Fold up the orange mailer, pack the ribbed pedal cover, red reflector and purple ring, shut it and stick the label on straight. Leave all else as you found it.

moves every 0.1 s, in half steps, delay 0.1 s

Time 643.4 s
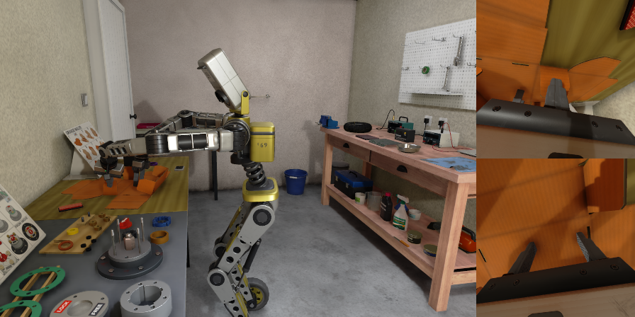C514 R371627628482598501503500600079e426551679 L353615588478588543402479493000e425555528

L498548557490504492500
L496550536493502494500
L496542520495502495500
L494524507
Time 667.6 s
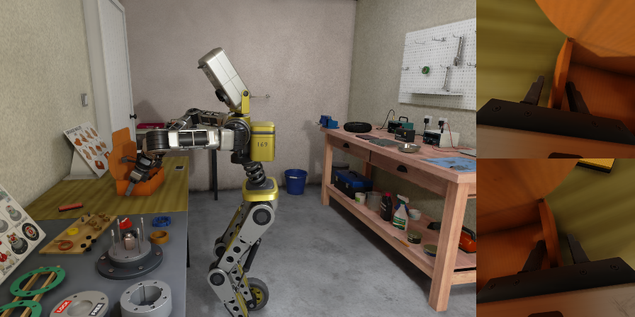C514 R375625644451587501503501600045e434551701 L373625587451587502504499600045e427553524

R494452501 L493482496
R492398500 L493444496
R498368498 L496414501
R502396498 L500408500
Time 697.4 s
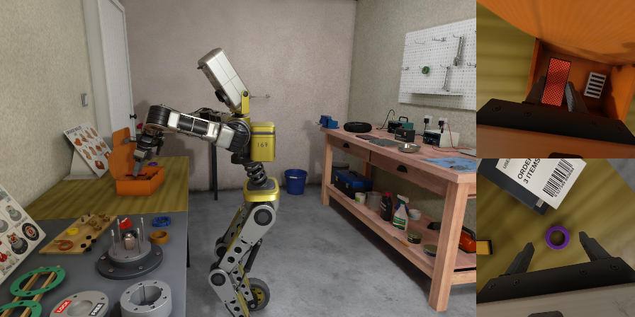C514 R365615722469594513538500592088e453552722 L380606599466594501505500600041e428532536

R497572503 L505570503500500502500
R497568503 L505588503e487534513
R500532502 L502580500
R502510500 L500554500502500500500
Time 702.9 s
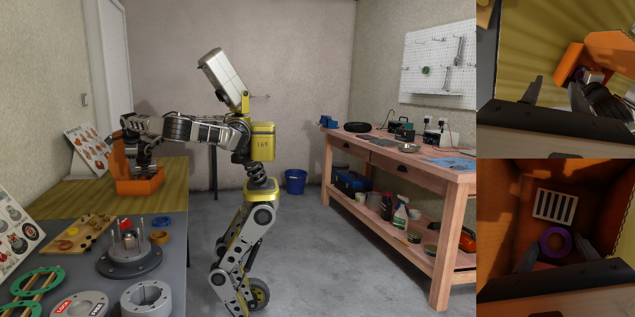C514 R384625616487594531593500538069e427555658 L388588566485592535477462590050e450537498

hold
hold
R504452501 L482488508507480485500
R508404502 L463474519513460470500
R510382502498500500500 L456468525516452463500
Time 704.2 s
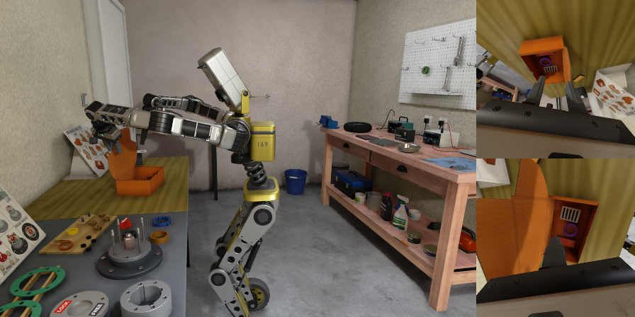C514 R380572627469595497590530531000e434532686 L366572577504582557406485529040e432535521

R478404542459502520500 L454468523513456468500
R486440528475502513500 L472484516509472479500
R496480509 L490500508
L498506500
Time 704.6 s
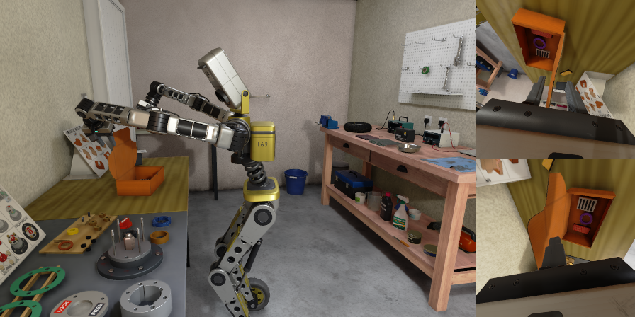C514 R377556634458587475586547521000e441530702 L359567581505577564400503504040e427537534

L498502500
hold
hold
hold
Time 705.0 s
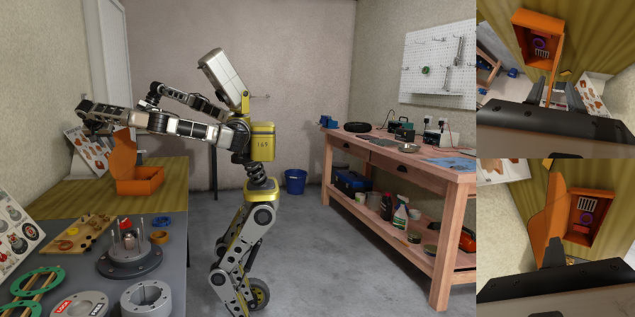C514 R377556634458587476586547521000e441531702 L359567581504577564400502504040e427537534

L500500500
hold
R498502498
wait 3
R474478488493514494500 L502532527
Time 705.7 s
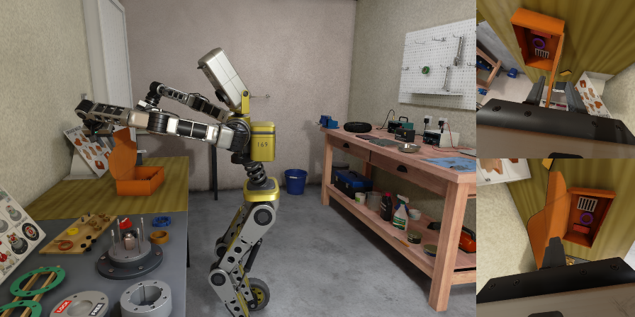C514 R376557634458587476586547521000e441531702 L359567581504577564400502504040e427537534

R446458476486530491500 L504566554e499514494
R429458470484530488500 L504584564500498500500
R427474476488524487500 L503574560
R434496483493514486500 L504546540
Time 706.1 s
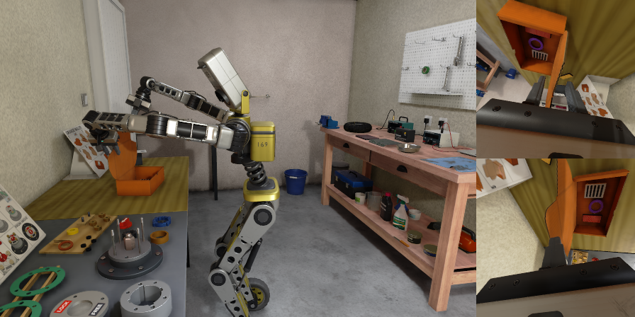C514 R365550629460588475591541501000e437528691 L359581592504577564400502503040e426540534

R439514489497504487500
R459534493499500485500 L500500500500500502460
R489560495501500484500
R518562500501500484500
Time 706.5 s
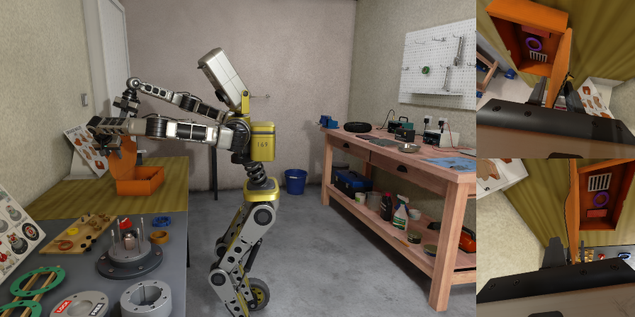C514 R355554626470592475595530497000e432529672 L360584595503577564400502503020e425542534

R543532501499500487500
R556508498498500489500
R562512497500500490500
R559528494500498490500
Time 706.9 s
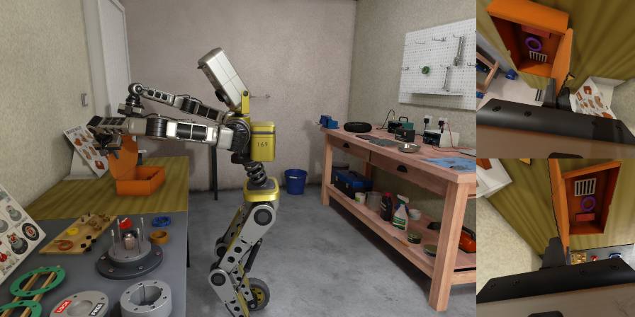C514 R364561626478594475598522496000e431532678 L360584595504577564400501505003e426542534

R550548495500498492500 L495500497500496498500
R533560497499500494500
R516562500
R504552501
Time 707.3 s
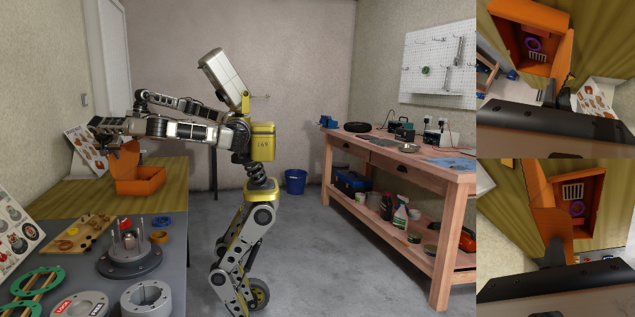C514 R372570626481595474598519496000e433536688 L361584595504577564400501505003e426542534

R498540500
R497514514
R500476545
R493448580501500496500
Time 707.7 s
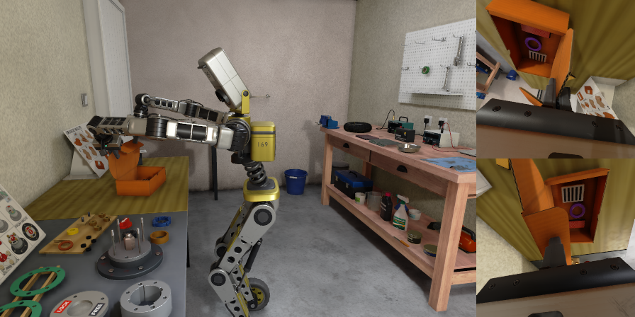C514 R372574627482595474598518497000e433539689 L360584595504577564400501505003e425542535

R479442596499500494500
R473460596496500489540 L497500497500498500517
R472486600493500484500
R471518594492500480500 L497500485491498502500
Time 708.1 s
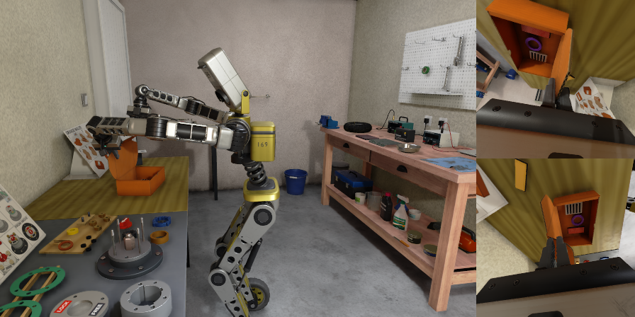C514 R368564647488595472599512497021e435536694 L360584595504577564400502504019e425542535

R471554567492498480500 L498502454475500503500
R474578533494498482500 L496504425461500502500
R484592499 L497504413453500500500
R494584480 L498500424457500501500
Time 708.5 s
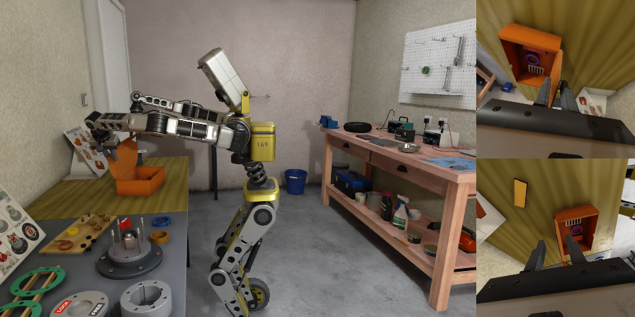C514 R362576659501594467600498497040e432540688 L359585584503588547400502503020e426539535

R500550484 L500498455475500503500
R501514494500502500460 L501500486492500500480
R500500498
hold
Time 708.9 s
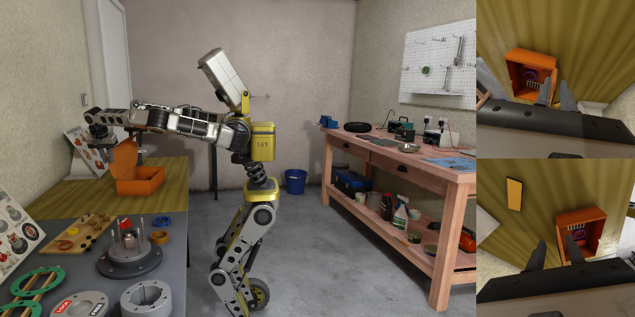C514 R362585656501594467600498497022e431546689 L359585575502594533400502503004e427535536

L500500502
hold
hold
hold
R508500500502520502500 L508500502500482502500
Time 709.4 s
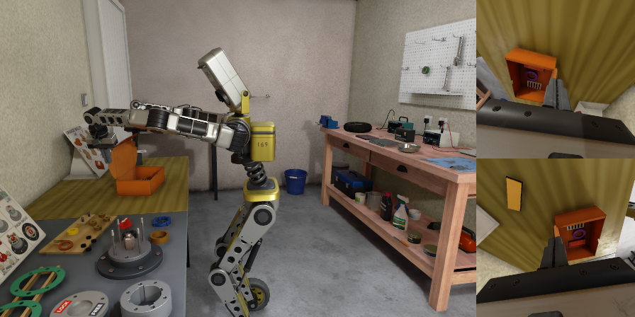C514 R362585656501594467600497497002e431546689 L359585575503594533400502503002e427535536

R519500496502542502500 L518500502500460502500
R533500491502558502500e542496581 L531500507500442502500
R540500486500568502500 L541500511500430502500e547444445
R543500481500578502500 L548502517500422502500
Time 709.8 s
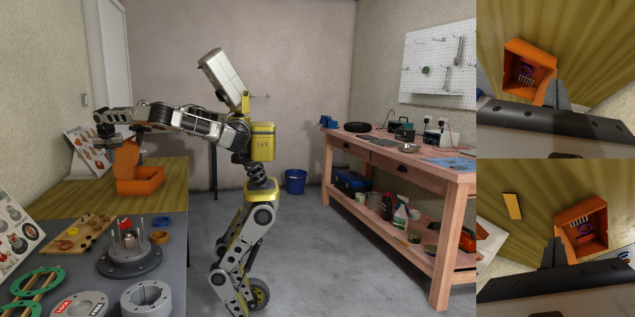C514 R367585656489594469594500465001e436546701 L364585576491595531404500471002e431530527

R545502473500584502500 L548502523502416502500
R542502466498588502500 L547502529502412502500e539424517
R539502461497588503500 L544504534503410505500e537410555
R533504460497588505500 L541504538503410505500e534410587
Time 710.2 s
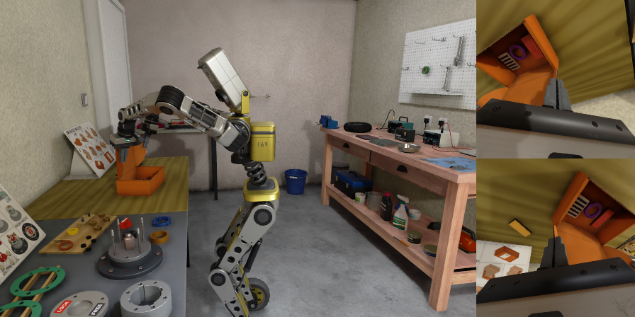C514 R376585650470593482555501416002e443543711 L373585581471593520440498420002e441516523

R529506459494586507500 L537506539505414507500
R525508460493578513500 L531508537508422512500e527446600
R528514473493552521500 L530514523505448522500e521468562
R532520485497524530500 L533522509504476529500e515484524
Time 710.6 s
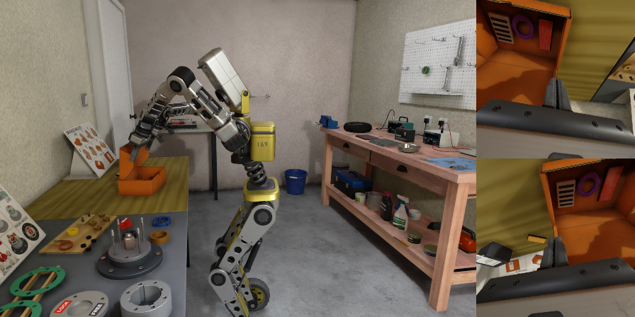C514 R382587643455589501498500400002e441538706 L381587589455589502495500400002e448499543

R534524493499510534500 L534526501503490533500e507494508
R531526497501502535500 L531528499502496535500e493506503
R527528500502498535500 L527530498501500535500e475522492
R527528500503498533500e499518506 L525530497501502533500e458538485
